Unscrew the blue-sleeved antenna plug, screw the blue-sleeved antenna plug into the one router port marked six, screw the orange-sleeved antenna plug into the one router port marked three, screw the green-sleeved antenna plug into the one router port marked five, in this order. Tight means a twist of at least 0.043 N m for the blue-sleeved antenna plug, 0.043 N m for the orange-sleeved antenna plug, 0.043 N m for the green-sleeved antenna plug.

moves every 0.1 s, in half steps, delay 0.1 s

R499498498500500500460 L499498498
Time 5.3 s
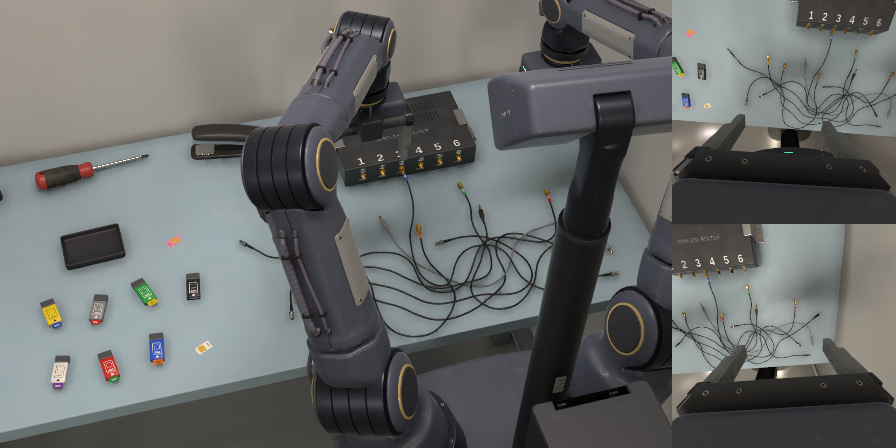C548 R586804574500600500597500524110e624726508 L512796544500600500597500524110e489722471

R492504500501500502460 L499496496
R481510506500500506460 L496494493
R467522515500500513500 L490488488
R450532522500502519460 L483482485
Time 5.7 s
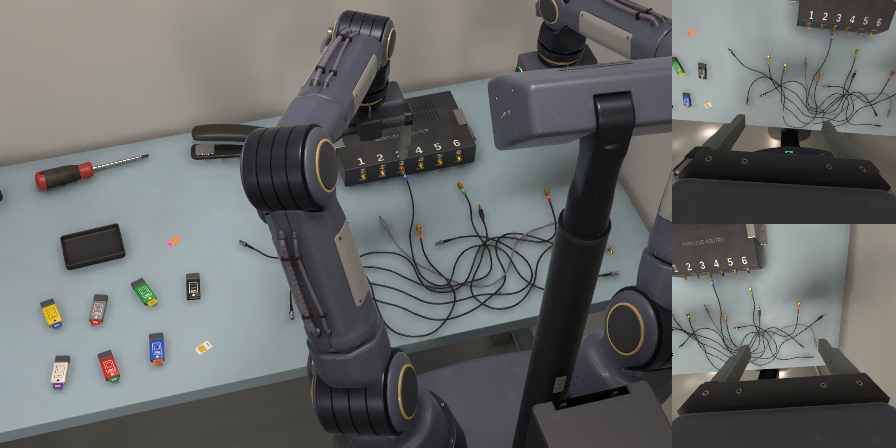C548 R582807576496600499597504524083e623727511 L511795543500600500597500524110e489722469

R436542529499502523460 L479474479
R423550535498502528460 L476470476
R417554537499502530460 L473468475
R417554537501502529460 L473468475
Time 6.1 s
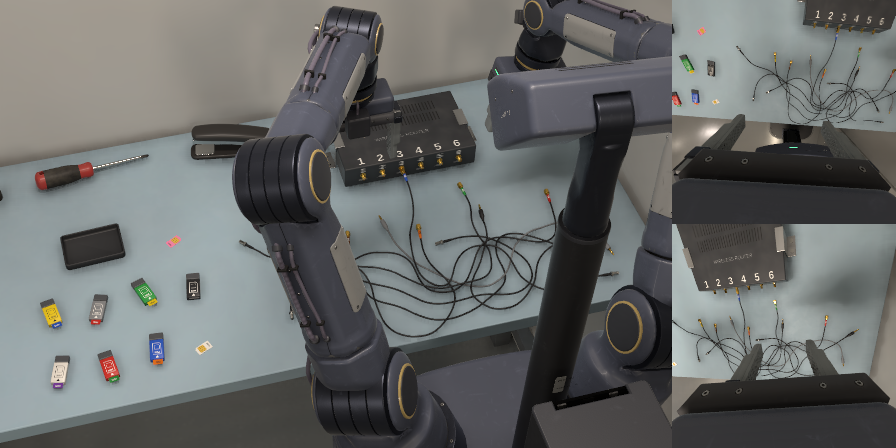C548 R567817583477597498595522522047e619733521 L506789539500600500597500524110e487721464

R423552535501502529471 L473466475
R422554533501502529500 L473466475
R426554530500502525500 L473468475
R425558528499500523500 L473466473
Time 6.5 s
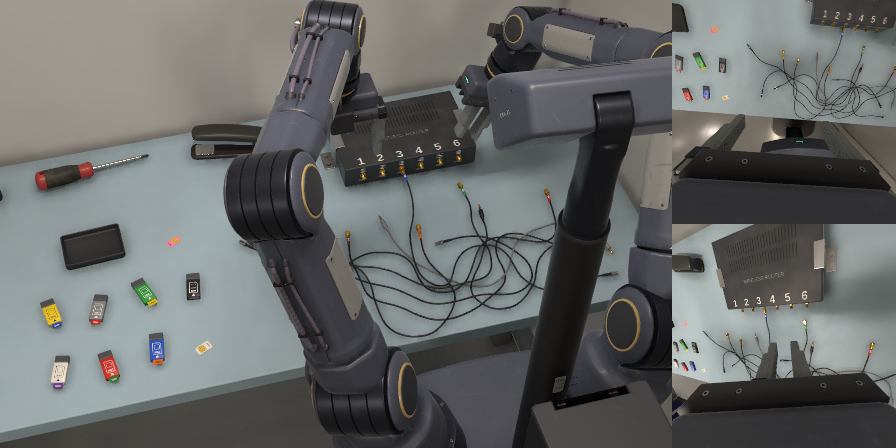C548 R551828590459591498589540521018e616742532 L500783535500600500597500524110e485721457

R434556523500500519500 L475468474
R447552517500500515500 L479472479
R459542509501502510500 L484478482
R473532502 L490486488
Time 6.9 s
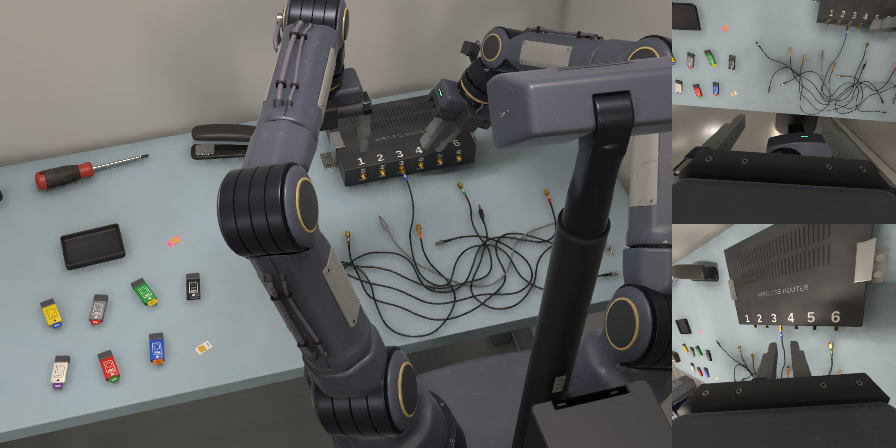C548 R539839594450586498584550520018e612752541 L495777531500600500597500524110e484721453

R487518498 L495492491
hold
hold
hold
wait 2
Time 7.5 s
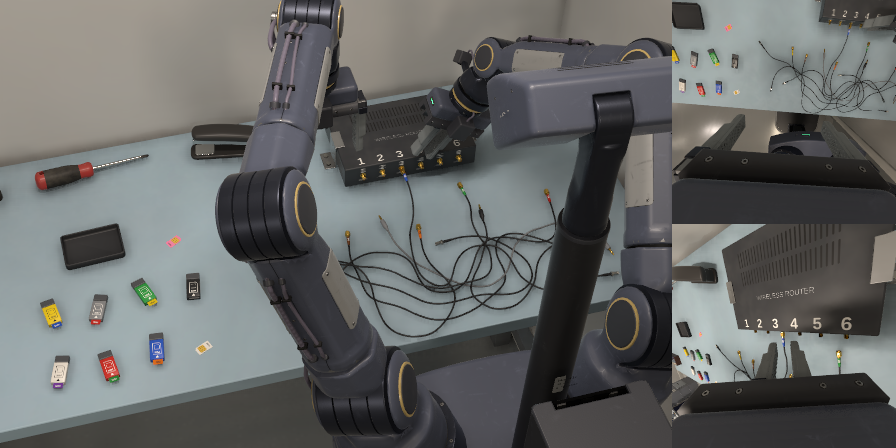C548 R538842594449586498584550520018e611754542 L495776530500600500597500524110e484721452

R501498496 L501498497
hold
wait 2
R495506497
R490518495
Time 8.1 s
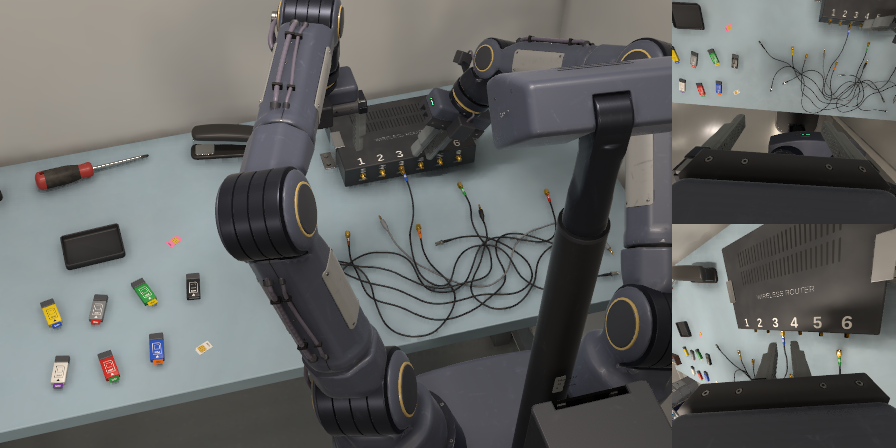C548 R537842594449586498584550520018e611754542 L495776530500600500597500524110e484721452

R481530493500498500500
R476538491
R475538493
R479534494
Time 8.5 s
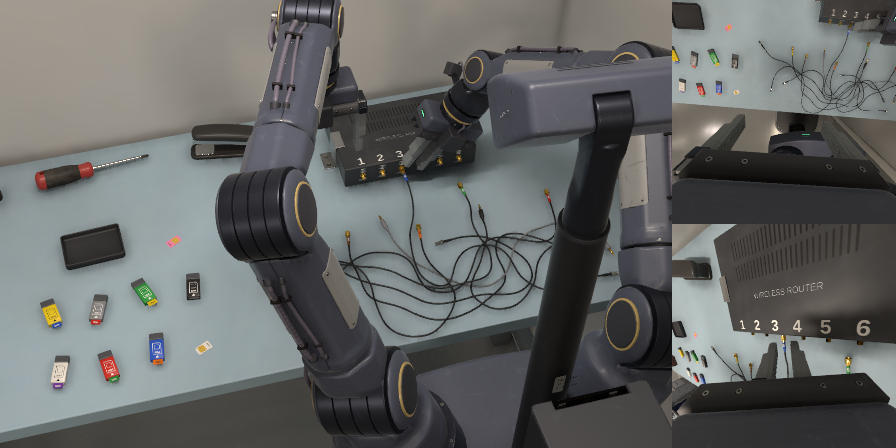C548 R533850593449586498584550521018e608758545 L495776530500600500597500524110e484721452

R484526497
R491518497
R495510497
hold
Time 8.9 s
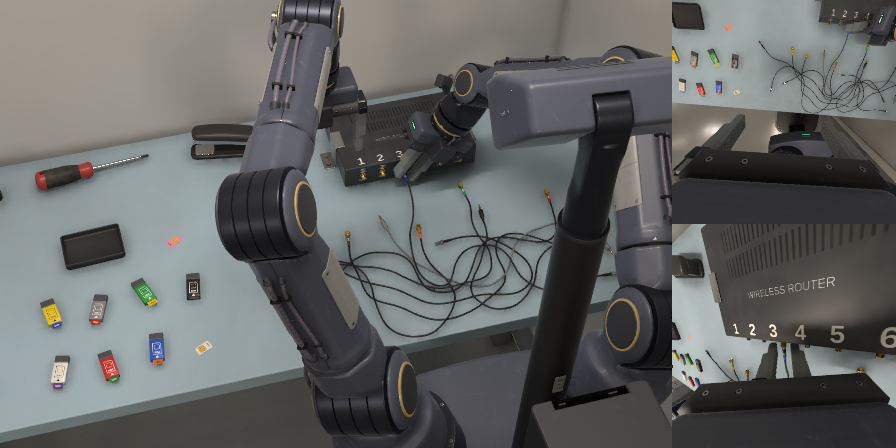C548 R530854592449586498584550521018e605760546 L495776530500600500597500524110e484721452

hold
R501496497502500499482
hold
hold
hold
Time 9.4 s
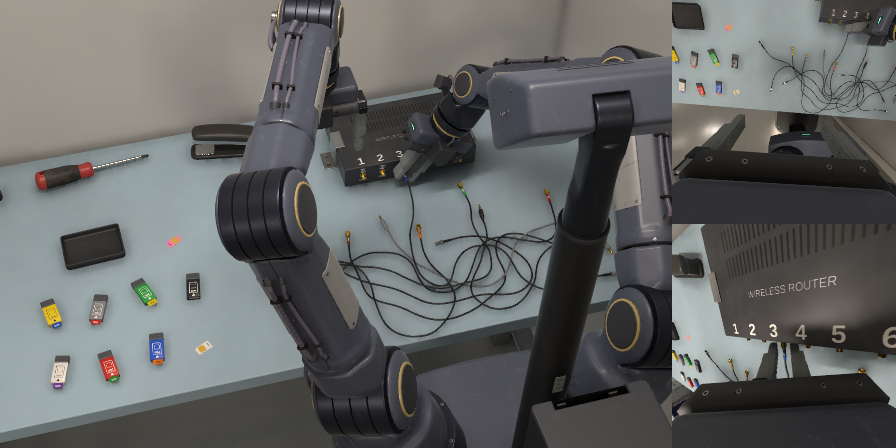C548 R530854592450586499584549521008e605760546 L495776530500600500597500524110e484721452

hold
hold
R501500497503500484500
R501500497507500468500
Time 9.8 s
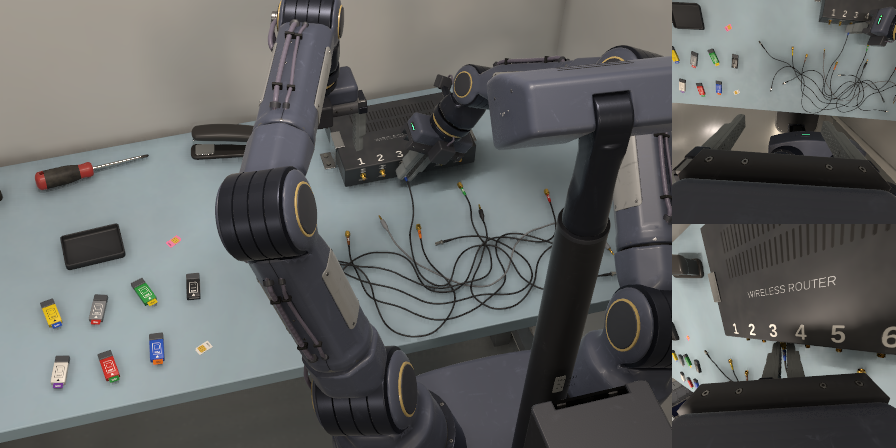C548 R530854592453588499586546521007e603759545 L495776530500600500597500524110e484721452

R501500497509500462500
R501500497511500461500
R501500497511500461500
R501500497510500459500
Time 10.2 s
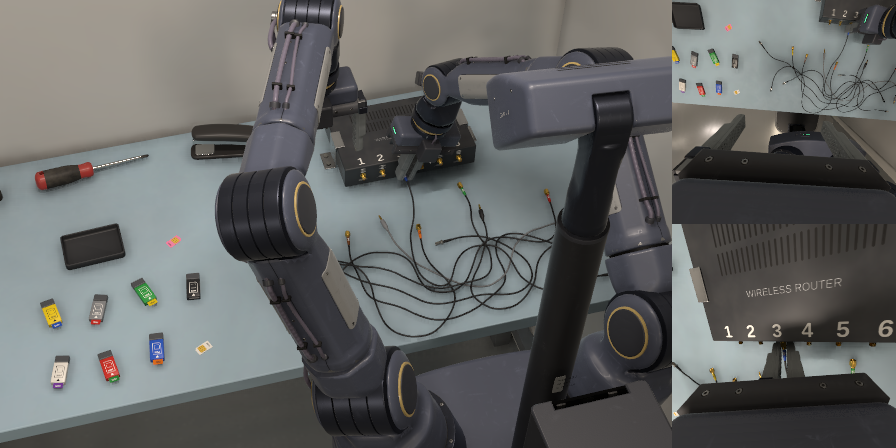C548 R531854593480598506595519523007e586754539 L495776530500600500597500524110e484721452

R501500497509500462500
R503500497511500461500
R503500497511500461500
R503500497510500459500
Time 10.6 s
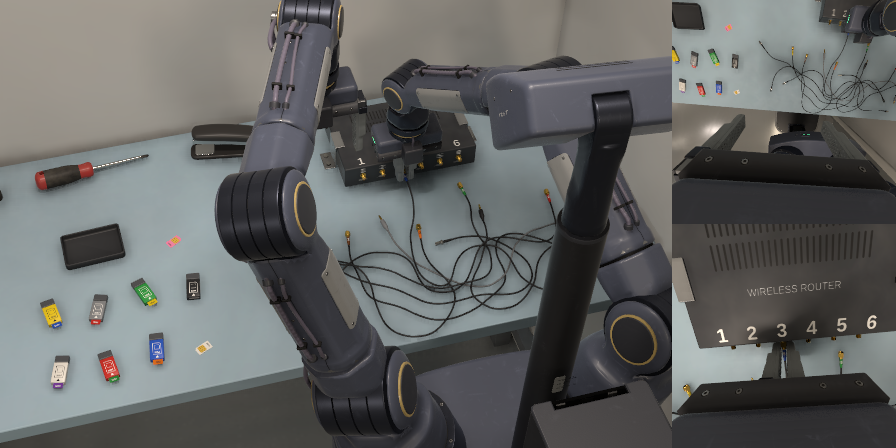C548 R531854593508599513596489524007e570756533 L495776530500600500597500524110e484721452

R503500497509500462500 L503498497
R503500497509500462500
R503500497509500462500
R503498497508500464500
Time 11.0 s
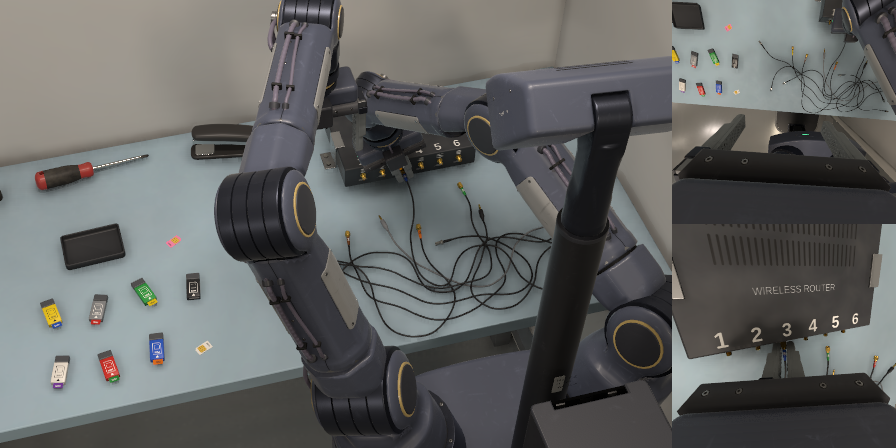C548 R531854593536591520589460522007e557764529 L495776530500600500597500524110e484721452

R503498497505500477500
hold
hold
hold
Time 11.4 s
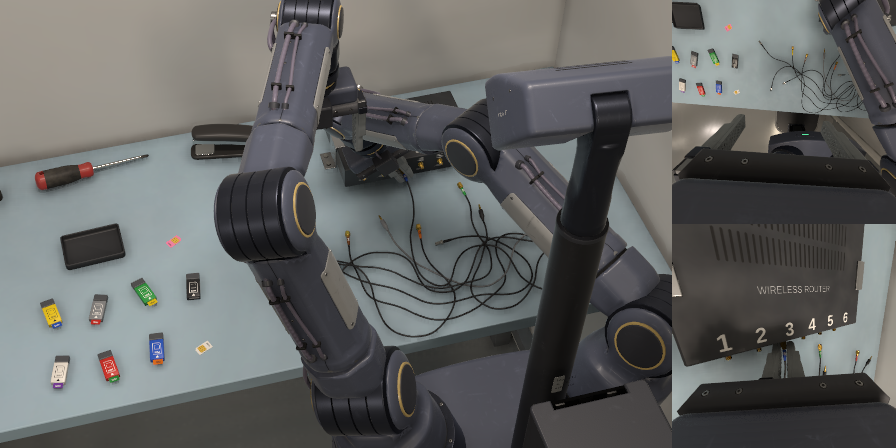C548 R531854593545587522585451521007e553768527 L495776530500600500597500524110e484721452

R501500497499500498510
R502498499500500500509
R502500499496500514500
R500500500491500532500
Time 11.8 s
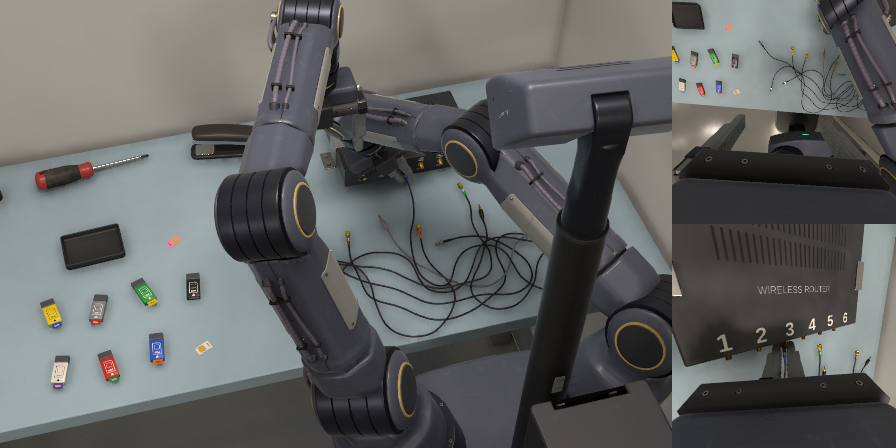C548 R531854593543588521586453521007e554767528 L495776529500600500597500524110e484721452

R500500500490500541500
R502498499490500541500
R501498497489500539500
R499498498490500541500
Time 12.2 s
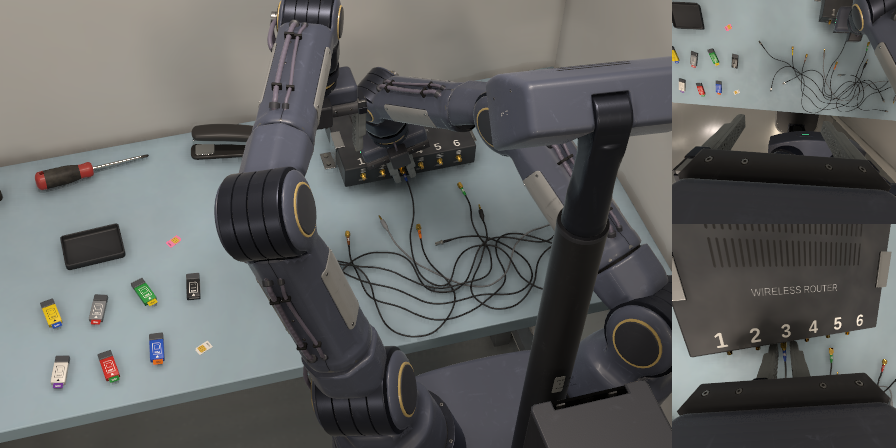C548 R531854593516598515595481524016e567758532 L495776530500600500597500524110e484721452

R499498498490500541500
R499498498490500541500
R499498498490500541500
R499498498489500539500
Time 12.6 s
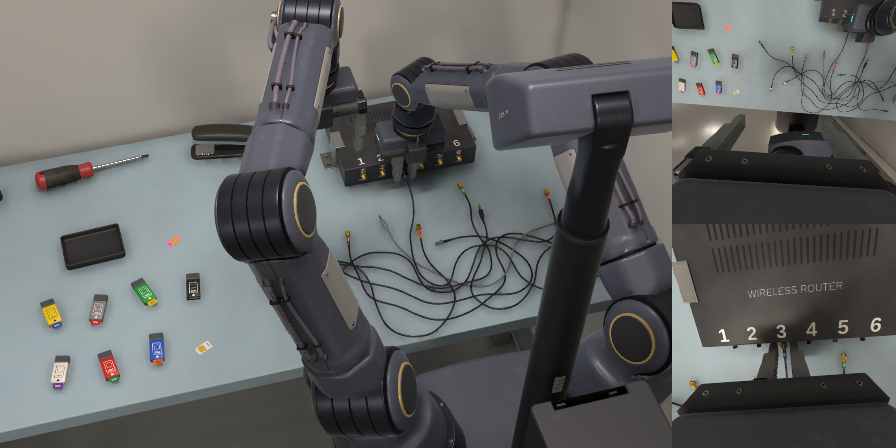C548 R530854593487599508596511524016e582754538 L495776530500600500597500524110e484721452

R501498497489500539500
R501498497490500541500
R499498498490500541500
R499498498491500538500
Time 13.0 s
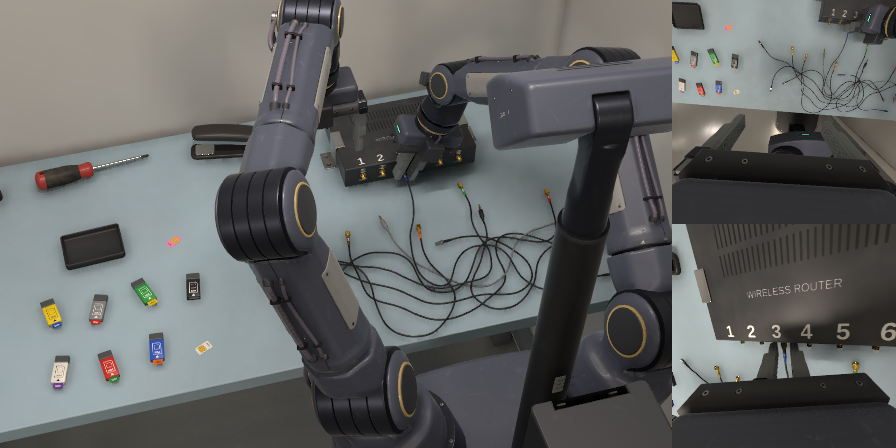C548 R530854593460591501589539522016e598757544 L495776530500600500597500524110e484721452

R501498497495500525500
R501498497
hold
R499498498498500501484
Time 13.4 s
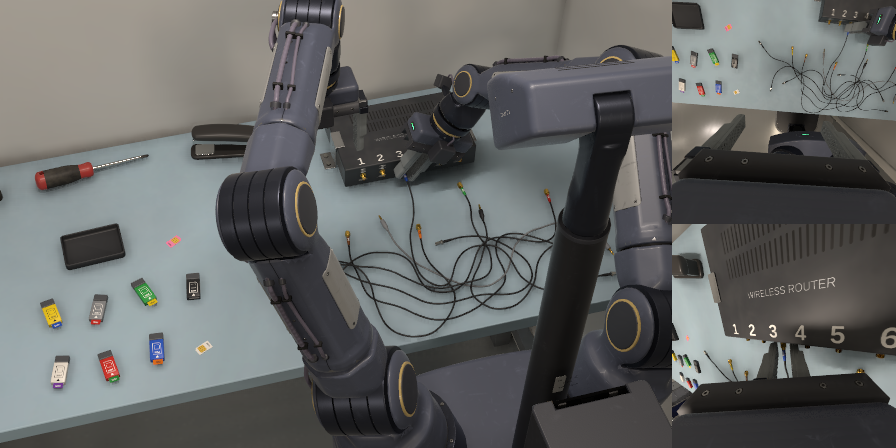C548 R530854593450587499584549521016e605759546 L495776530500600500597500524110e484721452

hold
R502500499500500500500
hold
hold
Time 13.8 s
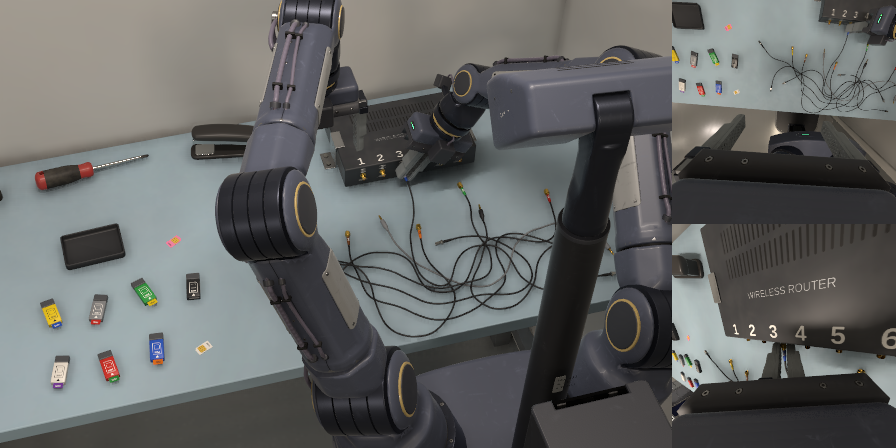C548 R530854593450586498584549521007e605760546 L495776530500600500597500524110e484721452

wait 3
R501498497503500484500
R501500497507500468500
R501500497511500461500
R501500497511500461500
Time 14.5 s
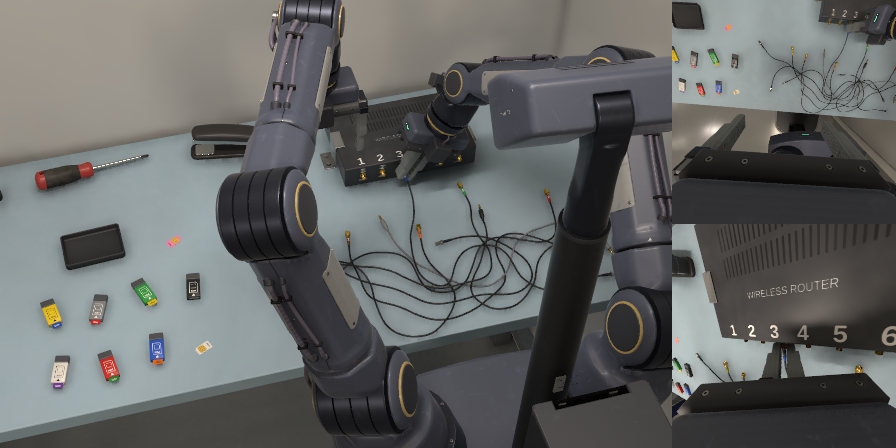C548 R530854593463593501591536522007e594756542 L495776530500600500597500524110e484721452

R501500497511500461500
R503498497511500461500e427500475
R503498497511500461500
R503498497509500462500
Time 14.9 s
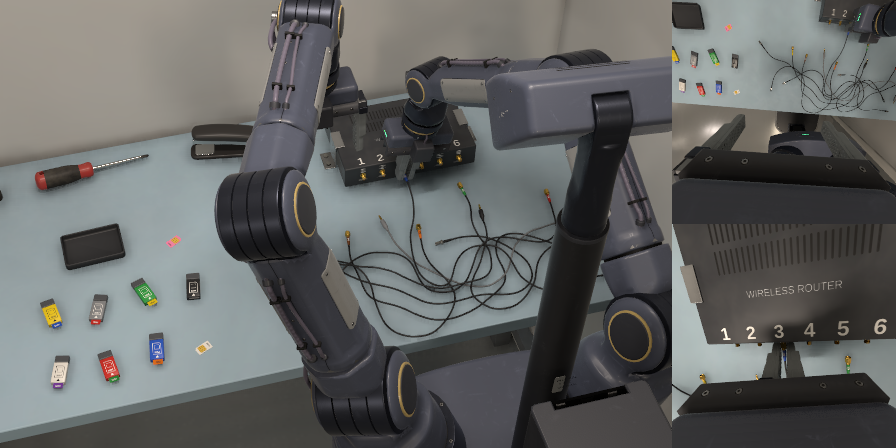C548 R531854593490599509597507524007e578755536 L495776530500600500597500524110e484721452

R503498497509500462500
R503498497509500462500
R503498495511500461500
R505498494511498461500
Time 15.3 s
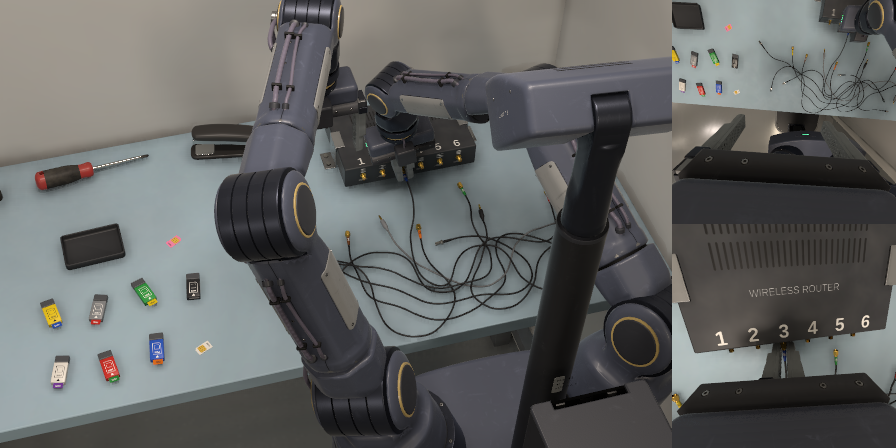C548 R531854593519597515595478523007e564760531 L495776530500600500597500524110e484721452

R505498494509498462500
R505498494508500464500
R504498492505500475500
hold
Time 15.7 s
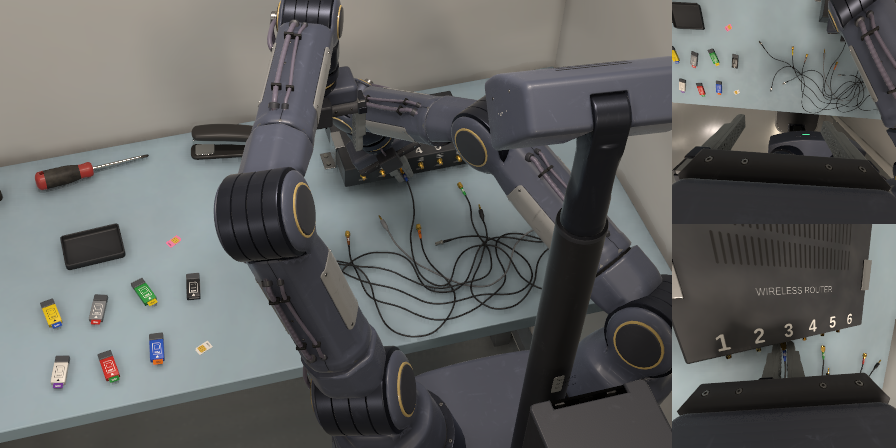C548 R531854593544587522585452521007e553768528 L495776530500600500597500524110e484721452

hold
hold
hold
hold
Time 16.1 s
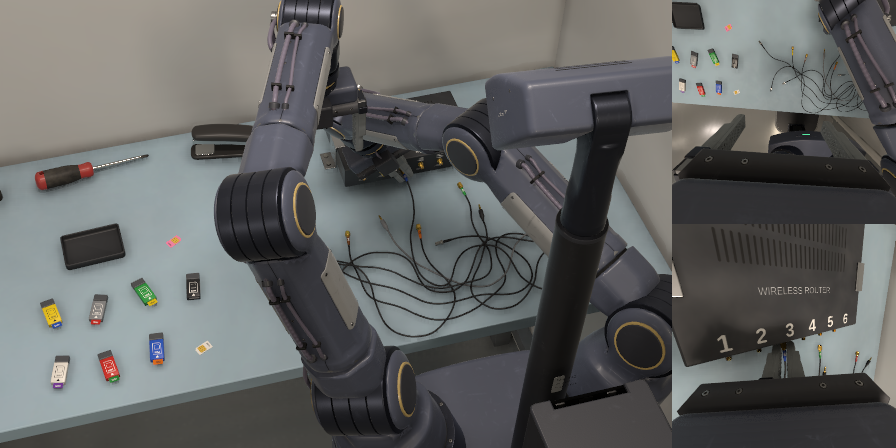C548 R531854593545586523584451521007e553768527 L495776530500600500597500524110e484721452

hold
R503498495499502498510
R501498497498502501509
R501500497494500514500
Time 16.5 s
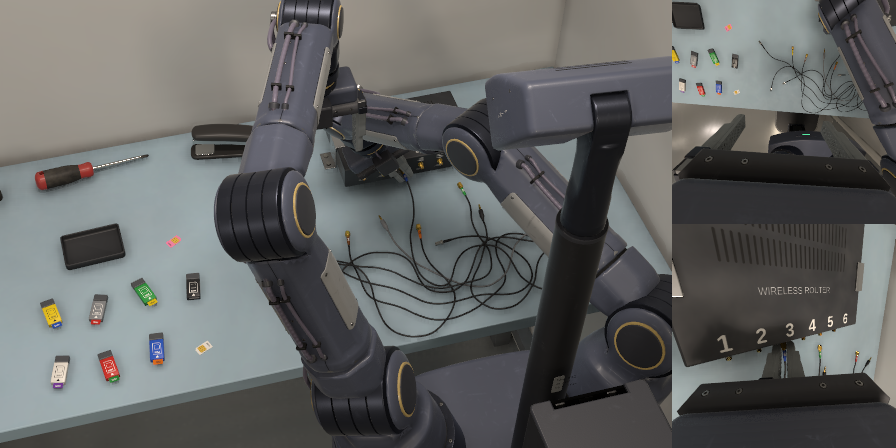C548 R531854593546586523584450521007e553769528 L495776530500600500597500524110e484721452

R500500500491500532500
R502500499490500541500
R502498499490500541500
R499498498489500539500
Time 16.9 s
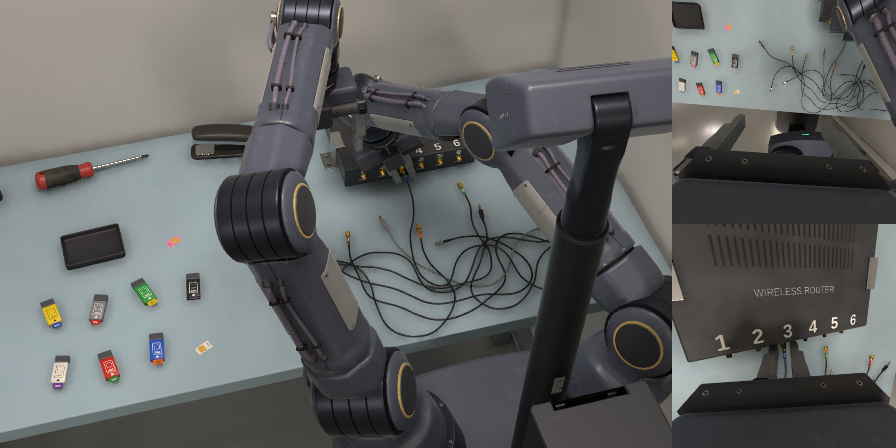C548 R531854593526595517593470523016e564760531 L495776530500600500597500524110e484721452

R499498498490500541500
R499500498490500541500
R501498497490500541500
R499498498490500541500
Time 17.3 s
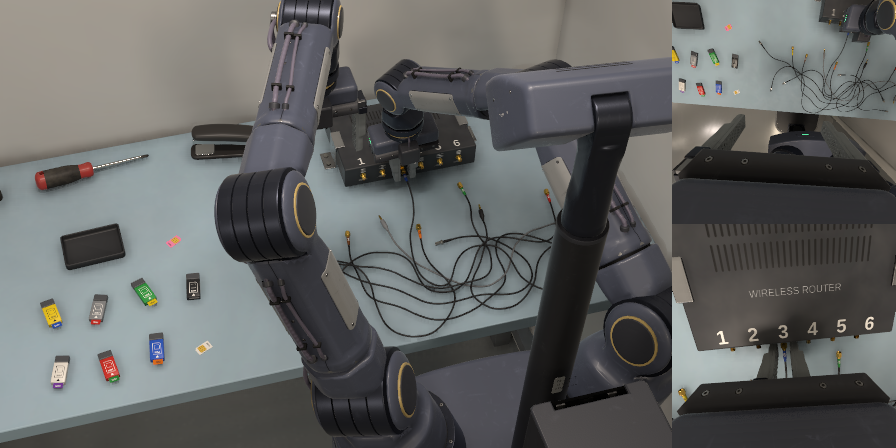C548 R531854593498599510597499524016e578755536 L495776530500600500597500524110e484721452

R499498498490500541500
R499498498490500541500
R501498497490500541500
R501498497490500541500
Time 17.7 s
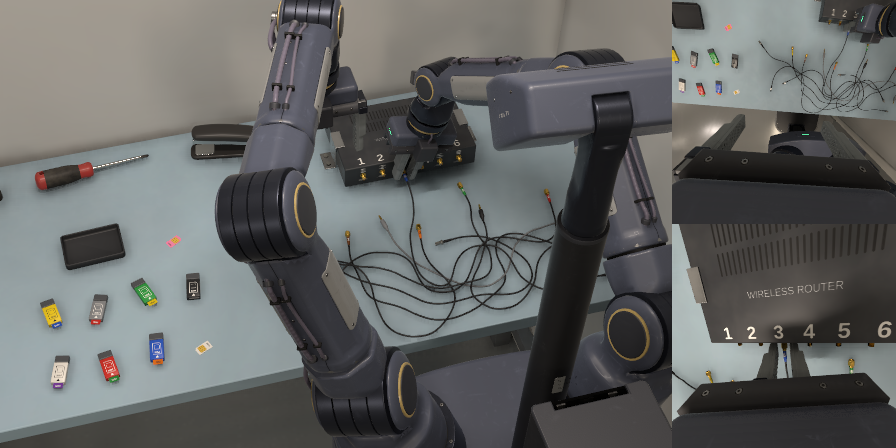C548 R530854593470595504593529523016e594756542 L495776530500600500597500524110e484721452

R499498498491500537500
R499498498493500523500
R499498498
hold
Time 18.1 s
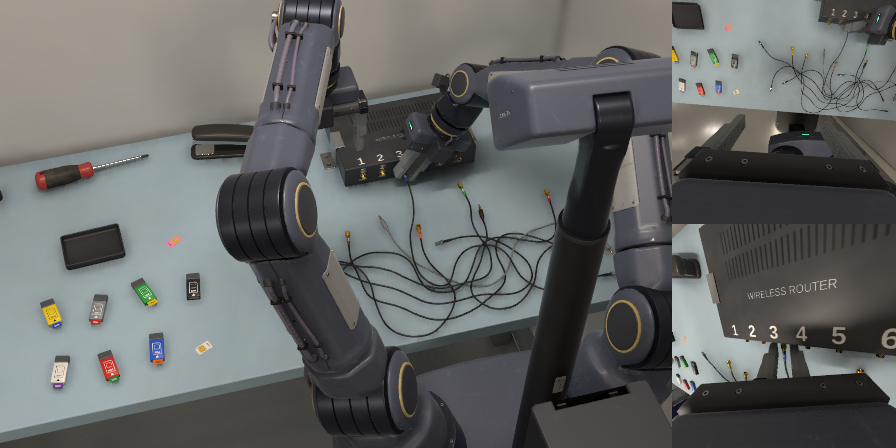C548 R530854593450587498585549521016e604760546 L495776530500600500597500524110e484721452

R501498497500500500484
hold
hold
hold
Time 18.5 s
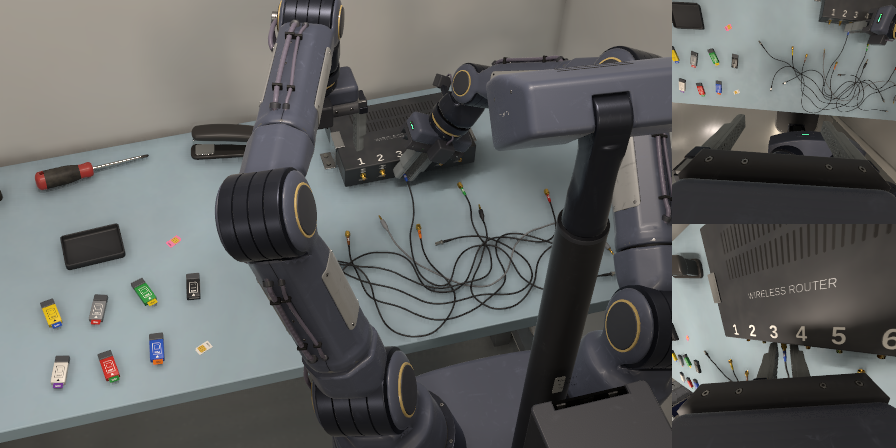C548 R530854593450587498585549521016e605760546 L495776530500600500597500524110e484721452

hold
hold
hold
hold
R501500497504500486500
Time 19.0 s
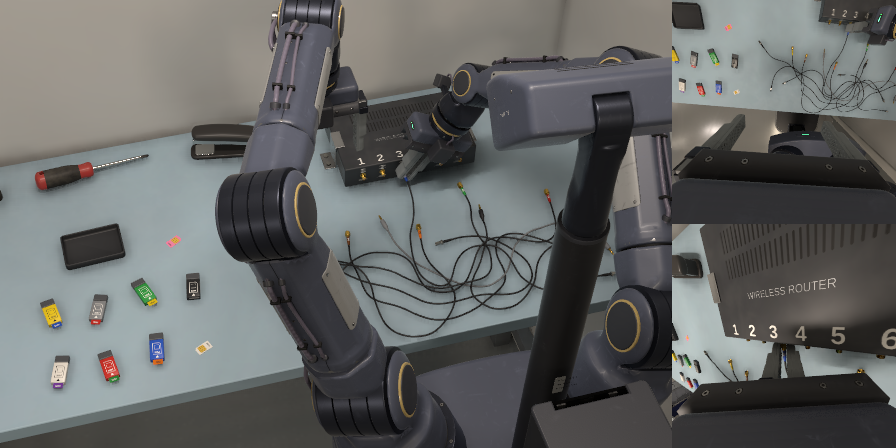C548 R530854593450587498585549521007e605760546 L495776530500600500597500524110e484721452

R501500497509500470500
R501500497511500461500
R501500497511500461500
R501500497509500462500
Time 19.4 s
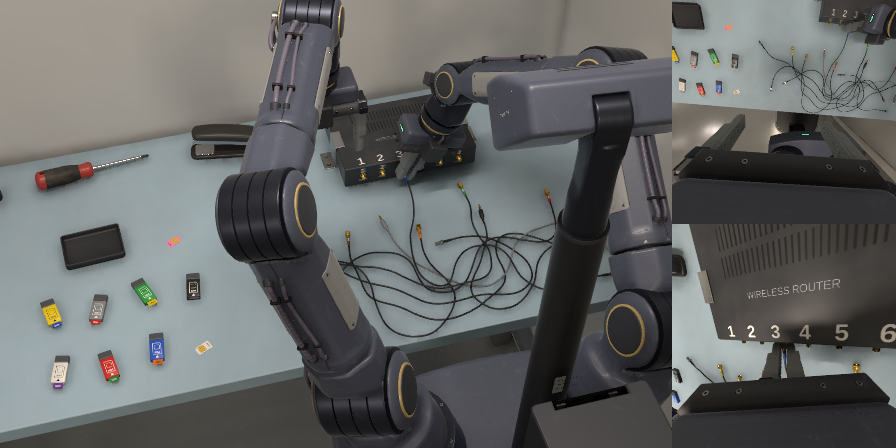C548 R530854593469595503593529523007e590755541 L495776530500600500597500524110e484721452

R501500497511500461500
R503498497511500461500
R503498497511500461500
R503498497509500462500
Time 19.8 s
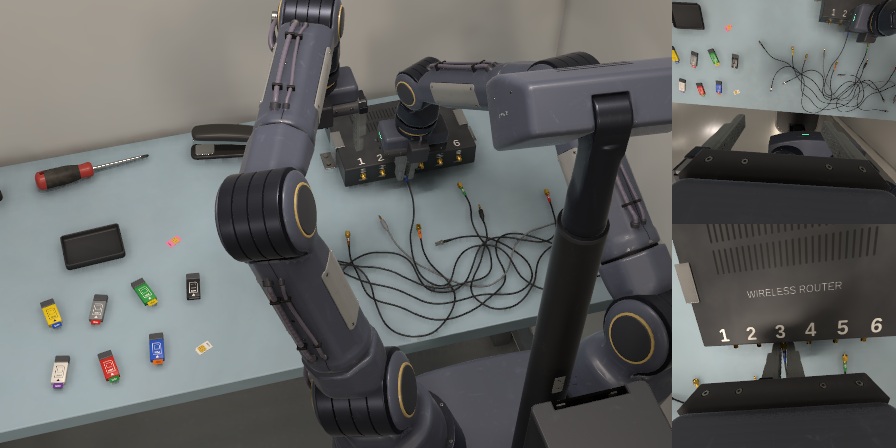C548 R531854593498599511597499524007e574755535 L495776530500600500597500524110e484721452

R503498497509500462500
R503498497509498462500
R503498495509498462500
R505498494509500462500
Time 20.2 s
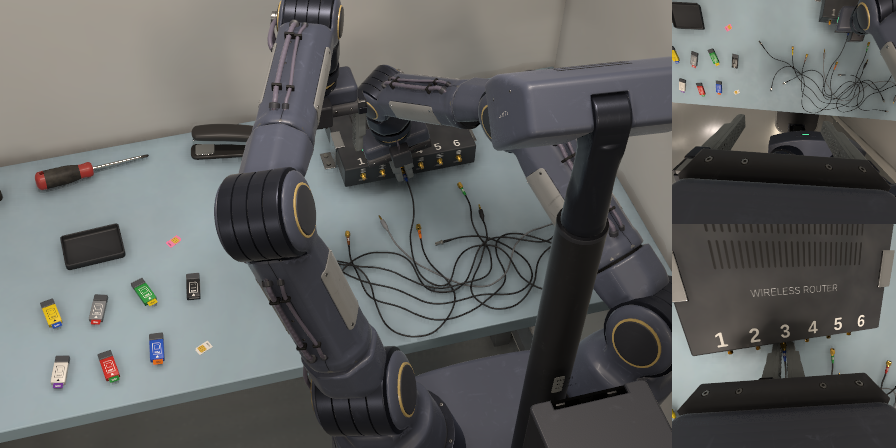C548 R531854593526595517593471523007e560762530 L495776530500600500597500524110e484721452

R505498494509500463500
R505498494505500477500
R503498495501500491500
hold
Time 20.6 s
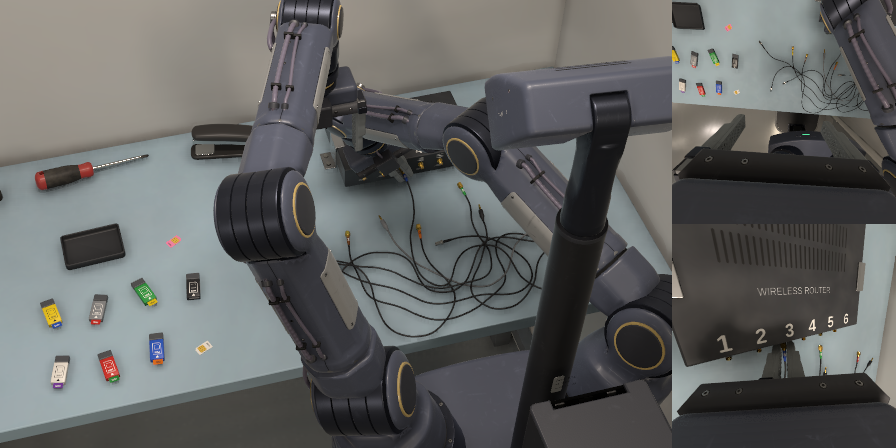C548 R531854593545587523584451521007e553769527 L494776530500600500597500524110e484721452

hold
R503500495499500498510
R503500497498500501509
R501500497494500514500
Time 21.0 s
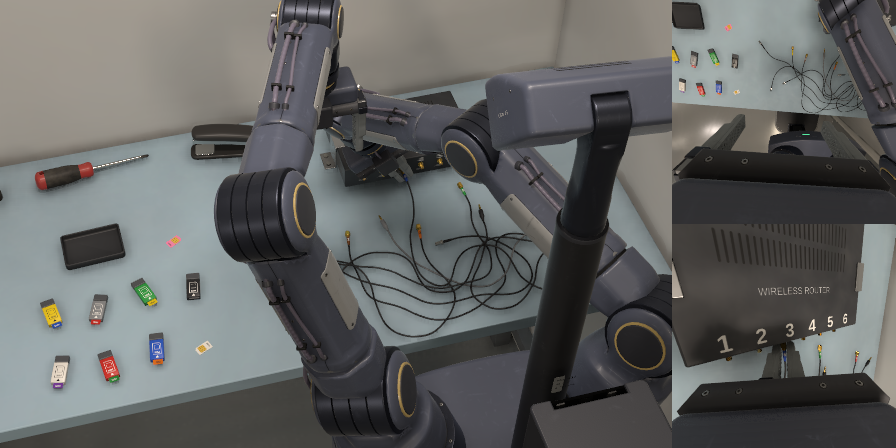C548 R531854593546586523584450521007e552769527 L495776530500600500597500524110e484721452

R500500500491500532500
R501498502491500538500
R502498499490500541500
R499500498490500541500
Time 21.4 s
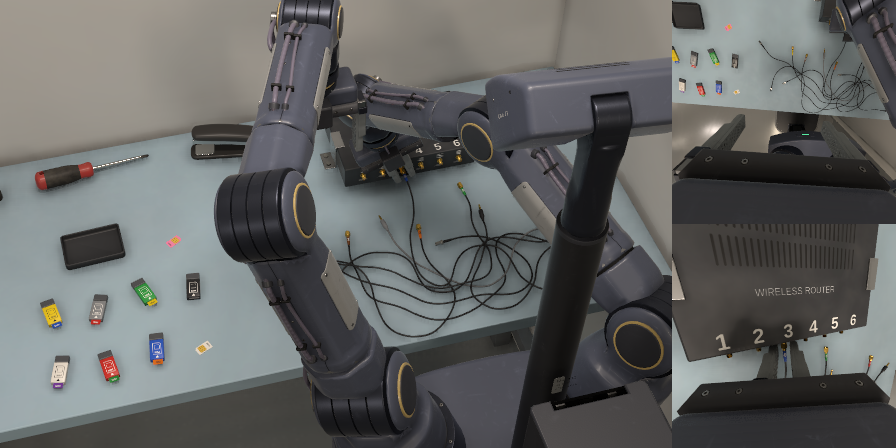C548 R531854593527595518592469523016e563760531 L495776530500600500597500524110e484721452

R499498498490500541500
R499498498489500539500
R499498498489500539500
R501498497490500541500
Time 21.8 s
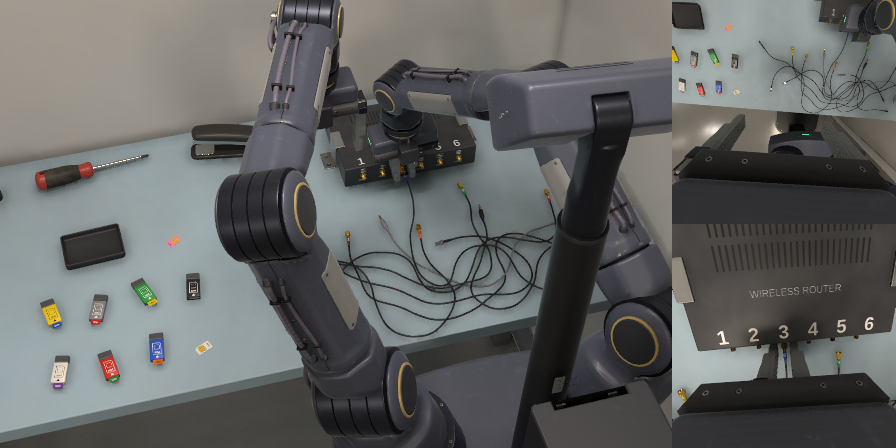C548 R531854593499599511597498524016e577755536 L495776530500600500597500524110e484721452

R501498497490500541500
R499498498490500541500
R499498498489500539500
R499498498489500539500
